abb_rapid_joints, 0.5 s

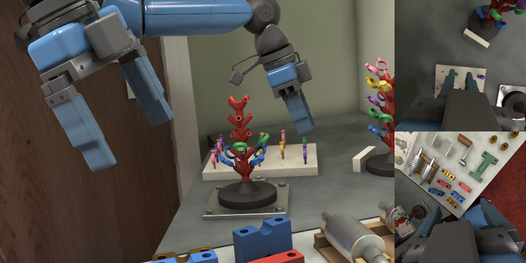R joints -2 -8 130 0 -102 31, 433 -205 213, 34 1 -94, -46 -87 -18, 94. L joints 11 30 54 6 -68 -25, 664 311 76, 30 -3 -95, -21 -98 -3, 28. Torso joints 788. Base. Camera 548 -781 350, -8 97 -24, 99 5 -11
T_ROB_R: MoveAbsJ [-1.5,-7.9,129.6,0.3,-101.6,31.4], vmax, fine, tool0;
T_ROB_R: g_MoveTo 94.0;
T_ROB_L: MoveAbsJ [11.2,30.3,54.0,5.6,-67.7,-24.7], vmax, fine, tool0;
T_ROB_L: g_MoveTo 27.7;
Set_torso [787.8];
Set_base [0.0,0.0,0.0];

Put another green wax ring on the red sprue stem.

T_ROB_R: MoveAbsJ [-1.6,-7.9,129.6,0.2,-101.6,31.4], vmax, fine, tool0;
T_ROB_L: MoveAbsJ [13.4,31.9,44.2,8.1,-57.5,-23.4], vmax, fine, tool0;
Set_base [0.0,-0.1,0.0];
